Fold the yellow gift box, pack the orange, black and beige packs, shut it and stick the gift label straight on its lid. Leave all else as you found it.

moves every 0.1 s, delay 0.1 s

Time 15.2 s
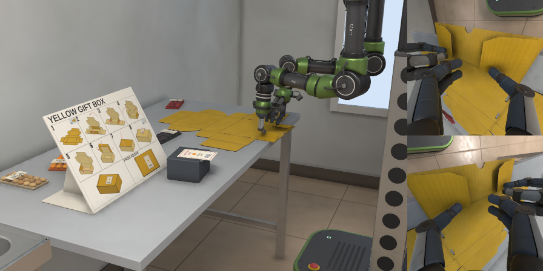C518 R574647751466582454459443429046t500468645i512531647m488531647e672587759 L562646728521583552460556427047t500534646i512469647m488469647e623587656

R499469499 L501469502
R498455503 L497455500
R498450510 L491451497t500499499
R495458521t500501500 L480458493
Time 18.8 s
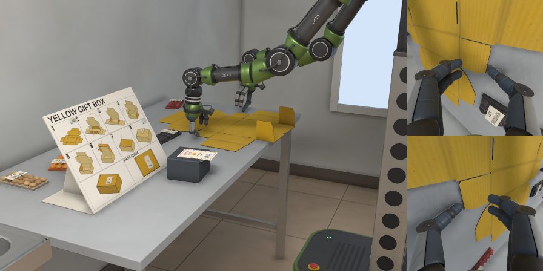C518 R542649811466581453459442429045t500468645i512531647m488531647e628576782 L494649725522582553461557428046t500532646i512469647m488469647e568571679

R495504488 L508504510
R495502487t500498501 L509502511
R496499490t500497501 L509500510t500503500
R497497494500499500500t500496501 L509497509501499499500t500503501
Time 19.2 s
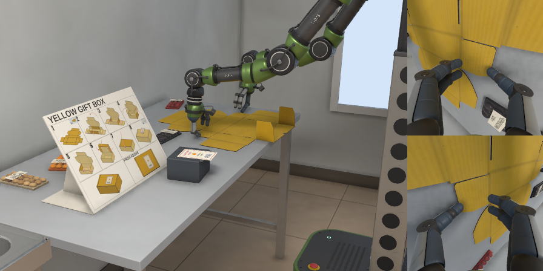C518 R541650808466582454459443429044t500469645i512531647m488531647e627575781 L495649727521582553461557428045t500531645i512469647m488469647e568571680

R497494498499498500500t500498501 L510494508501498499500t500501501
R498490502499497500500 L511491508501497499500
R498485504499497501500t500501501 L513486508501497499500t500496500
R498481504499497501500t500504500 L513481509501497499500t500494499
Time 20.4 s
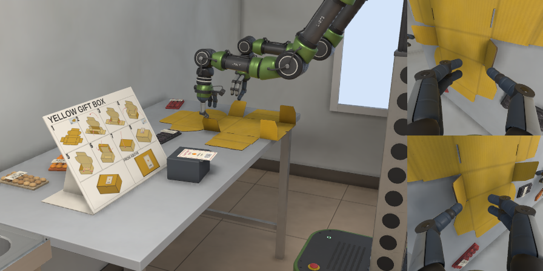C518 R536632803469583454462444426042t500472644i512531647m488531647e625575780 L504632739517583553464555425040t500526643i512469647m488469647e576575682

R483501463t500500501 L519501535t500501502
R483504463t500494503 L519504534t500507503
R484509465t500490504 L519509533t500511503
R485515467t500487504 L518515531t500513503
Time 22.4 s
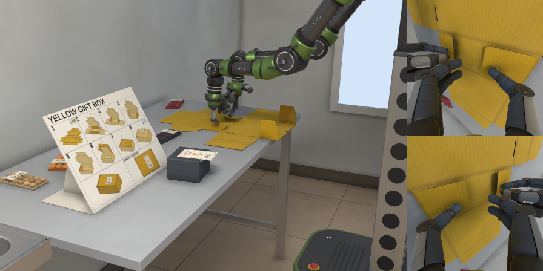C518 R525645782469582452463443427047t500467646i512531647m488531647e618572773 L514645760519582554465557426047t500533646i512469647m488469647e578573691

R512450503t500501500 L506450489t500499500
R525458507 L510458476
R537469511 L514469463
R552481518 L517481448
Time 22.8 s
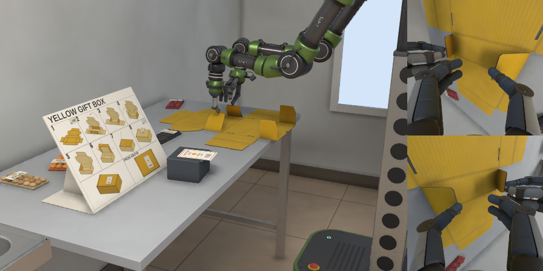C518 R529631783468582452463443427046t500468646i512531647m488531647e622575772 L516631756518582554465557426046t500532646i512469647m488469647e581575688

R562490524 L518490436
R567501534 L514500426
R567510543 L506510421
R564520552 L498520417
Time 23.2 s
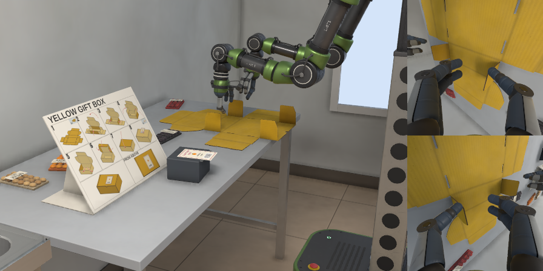C518 R548628791468581452463442427046t500468646i512531647m488531647e636581772 L521628736519582555465557426046t500532646i512469647m488469647e590582677

R562526557 L492526416
R558528559 L489529418
R555528556 L489528423
R548524549 L490524432
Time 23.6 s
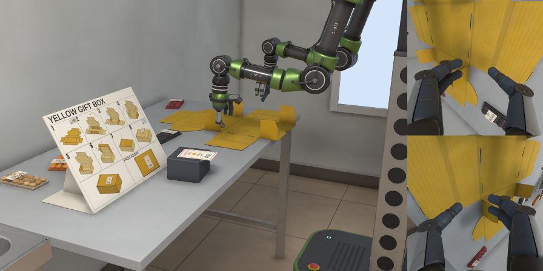C518 R567636809468581451463442428046t500468646i512531647m488531647e647584773 L518636710519581555465558426046t500532646i512469647m488469647e596585668

R541520540 L492520443
R527513527 L495513462
L498507479
hold
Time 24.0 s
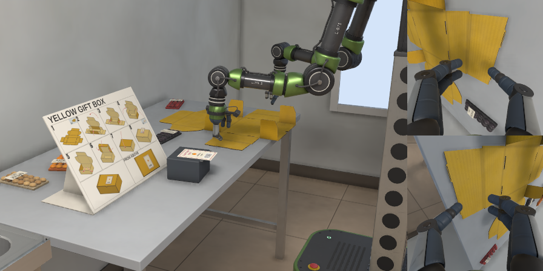C518 R579642822468581451463442428046t500468646i512531647m488531647e651585775 L515642693519581555465558426046t500532646i512469647m488469647e597585664

hold
R501500500 L501500499
hold
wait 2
R502509497 L501509500
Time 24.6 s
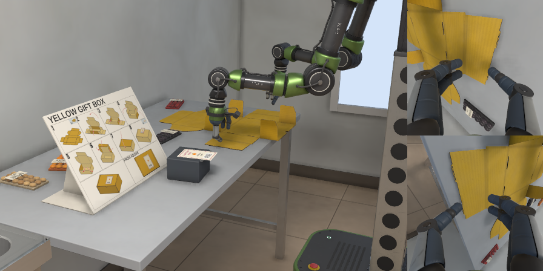C518 R580642822468582452463442427046t500468646i512531647m488531647e652585775 L515642692519582554465557426046t500532646i512469647m488469647e597585663

R502518494 L502518501
R501523493 L503523502
R500521493 L503521503
R498514491 L504515506
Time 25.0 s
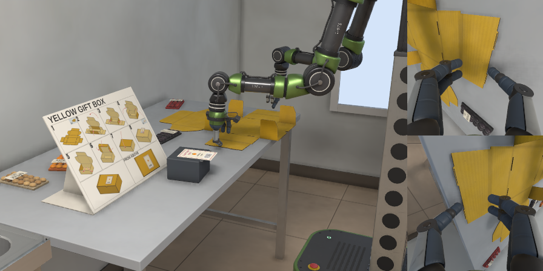C518 R580647821468581451463442427046t500468646i512531647m488531647e652585775 L516647692519582554465557426046t500532646i512469647m488469647e597585663

R497508489 L505508508
R495504488t500499500 L507504511t500501500
R495503487t500497500 L507502512
R496500489 L506500510t500503500
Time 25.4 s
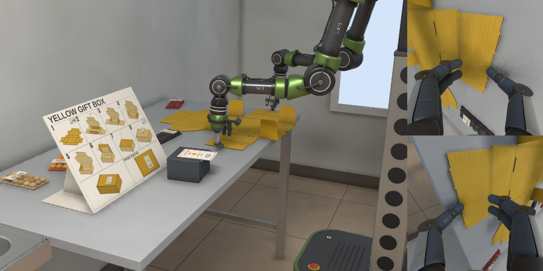C518 R579650818468582452463443427043t500471645i512531647m488531647e652585774 L517650694519582554465557426043t500530645i512469647m488469647e597585664

R497497491t500497500 L505497508t500503501
R498494493 L504494507
R498491494t500501501 L504490505
R499486495t500504501 L504486505t500497500
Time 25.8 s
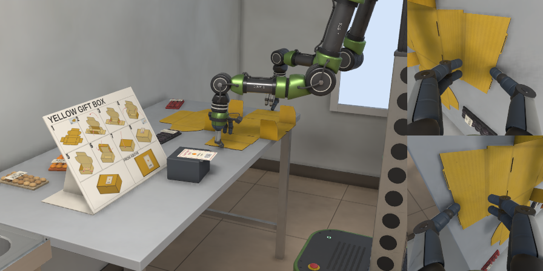C518 R578648817469582453462443427050t500463645i512531647m488531647e652585773 L518648696518583553465556425051t500537646i512469647m488469647e598585664

R499482495t500506500 L504482505t500494499
R498478492t500509499 L505478507t500491499
R496476489t500511499 L507476510t500489499
R493475484t500513499 L509475515t500487499
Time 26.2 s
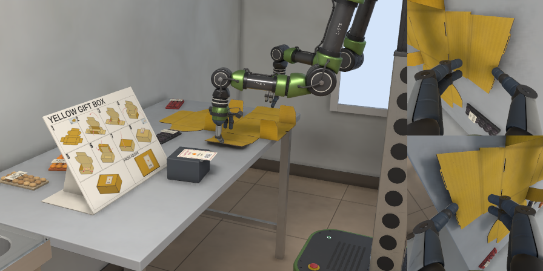C518 R577643816468582453462443427054t500460646i512531647m488531647e653585772 L518643697518583553465556425054t500540646i512469647m488469647e599586664

R491476479t500514499 L511476520t500486499
R488479473t500516498 L514479525502501499500t500484498
R486483469t500517498 L516483530t500483498
R484490465t500518498 L518490534t500482498
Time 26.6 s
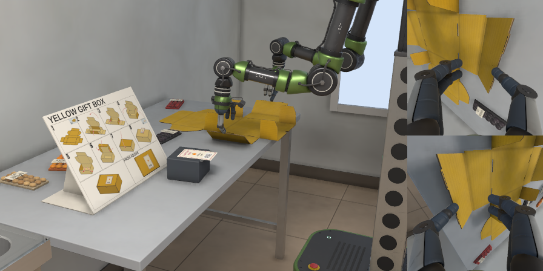C518 R575635812469583454462445426053t500460646i512531647m488531647e653585771 L520635701517583552464555424053t500539646i512469647m488469647e600586665

R482497462t500515498 L520497537t500485498
R480505459t500505500 L521504540t500496500
R481506460t500496502 L521505539t500504502
R489496475t500491504 L513496523t500509504
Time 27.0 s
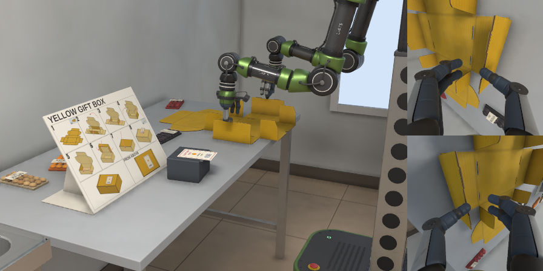C518 R569633800469582453462444427030t500484641i512531647m488531647e653586769 L526632713519583553464556425030t500516641i512469647m488469647e602586666

R501485497t500488504 L503485502t500512504
R514481524t500487503 L489481475t500513503
R524485545t500489502 L479485455t500511502
R529497558t500494500 L472497442t500506500
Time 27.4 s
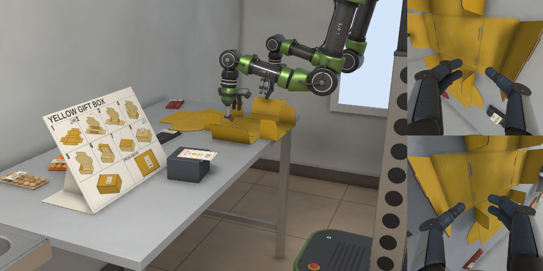C518 R569629800468582452463443427042t500471646i512531647m488531647e653586768 L526629713519582554464557426043t500529646i512469647m488469647e602586667

R532509562t500498500 L470510437t500502500
R531526559 L471526439
R528539552 L474539446t500499500
R520548536 L483548463
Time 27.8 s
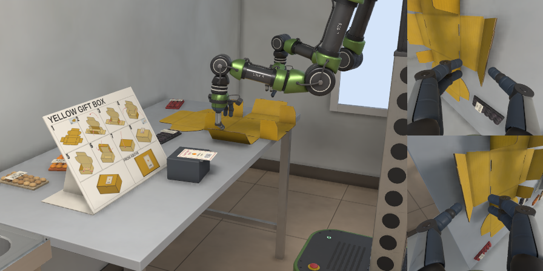C518 R579633819468581451463442428046t500468646i512531647m488531647e652585773 L517633694519581555465558427047t500533646i512469647m488469647e598585664

R511550517 L493550482
R497540491 L506540508
R486527470 L516527529
R479515455 L523515544
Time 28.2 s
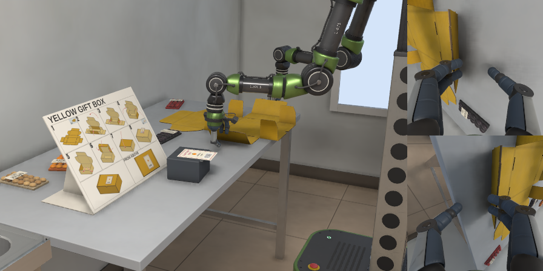C518 R581647824468581451463442428046t500468646i512531647m488531647e652585776 L514647689520581555465558426046t500532646i512469647m488469647e595585663

R476508449 L527508550
R477504450 L526503548
R479503454 L524502544
R482502461 L520502537t500502500
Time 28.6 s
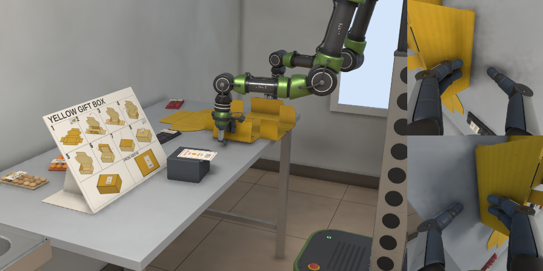C518 R574650809468582452463443427042t500470645i512528646m488530646e653585771 L521649704519582554464557426043t500531645i512472646m488470646e600586665

R486502468t500497500i500505501 L516502531i500495501
R491502479 L511502521t500503500i500494501
R495502488t500496500i500506501
Rt500496501i500505501 Lt500504501i500495501
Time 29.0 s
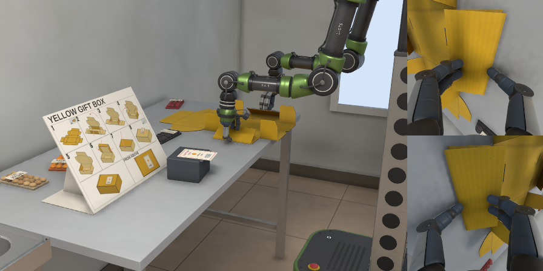C518 R570650801468582452463443427043t500470645i512529646m488531647e653586768 L526650712519582554464557426043t500530645i512471646m488469647e602586666

Ri500504501
Ri500503501 Li500497501
Rt500501500i500499500m500498499 Lt500498500i500501500m500502500
R499503496t500503500i500497500m500496500 Lt500496500i500503500m500503500
R499503495t500502500m500498500 L503503503t500497500m500502500
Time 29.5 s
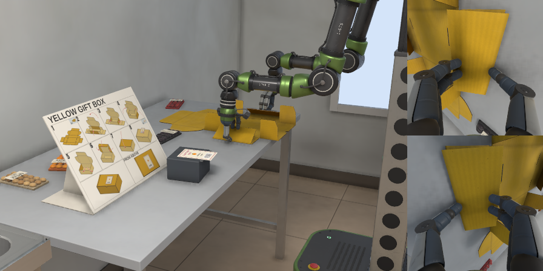C518 R569649800469582453462443427047t500467645i512532647m488530646e653586768 L526649713518582553464556426047t500533645i512468647m488469647e602586666

Rt500500501i500499500m500502501 Lt500500501i500501500m500498500
R499500494t500499501i500501500m500504500 L504500504t500501501i500499500m500496500
R499498494t500499501i500502500m500504500 L504498504i500498500
R499494494 L504494504
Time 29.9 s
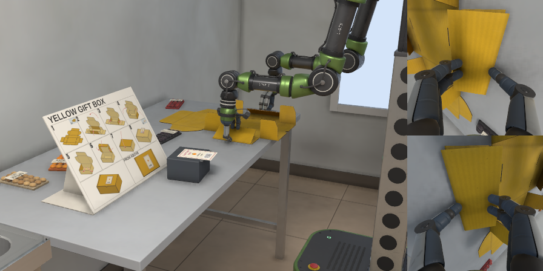C518 R569649800469582453462444426046t500467645i512531647m488530647e653586768 L526649713518583553464556425047t500534645i512469646m488470647e603586666

R499490495i500503500 L504490504i500497500
R499485495 L503485504
R499481496t500502500i500499500m500499500 L503481504t500498499i500500501m500501500
R499480494t500509498i500494499m500494499 L504480504t500492498i500505499m500505499
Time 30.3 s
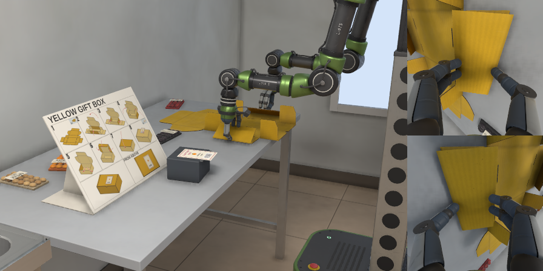C518 R569647799469582452462443427054t500462646i512533646m488532647e654586768 L526647714519582554464557426054t500538646i512467646m488468647e603586666

R498480493t500517497i500488498m500489498 L504480506t500484497i500511498m500510498
R497480492t500525494i500484496m500484496 L505480507t500489499i500506499m500505499
R496481490t500520496i500490498m500490498 L506481509t500493499i500501500m500500501
R494483486t500510498i500499500m500499500 L507483512t500493500m500498501
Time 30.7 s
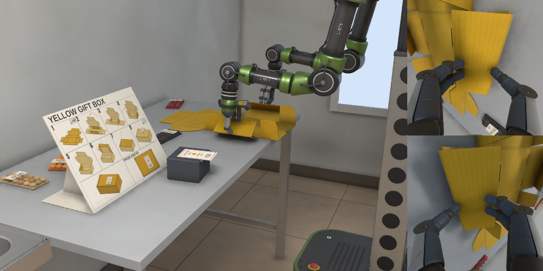C518 R568640798468582453462443427038t500467644i512523645m488523645e654586767 L527640715518582553464556425045t500537645i512474645m488475645e603586666

R493485484t500499501i500506502m500506502 L508485513t500492499i500499500m500499500
R493486484t500494502i500508502m500508502 L508486515
R493487485t500493503i500507502m500508502 L508487515t500494500i500499501m500499500
R496488491t500495502i500506501m500506501 L506488510t500496500i500498500m500498500
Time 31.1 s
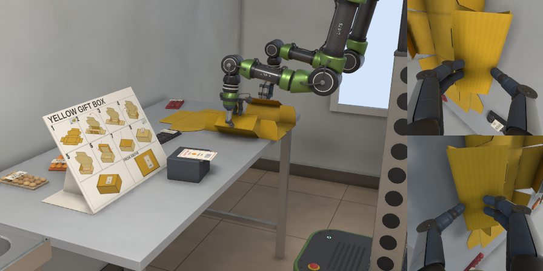C518 R567635794468582453462444427034t500472643i512523645m488523645e653586767 L529635718518583553464556425046t500536645i512473645m488473646e603586667

R500486498t500497501 L503486503t500498501i500497501m500497501
R504477506t500498500i500503500m500503500 L498477494
R507465511t500499500 L495466488t500498500i500499500m500499500
R507460512t500500501i500505501m500504501 L495460486t500498500i500497500m500498500
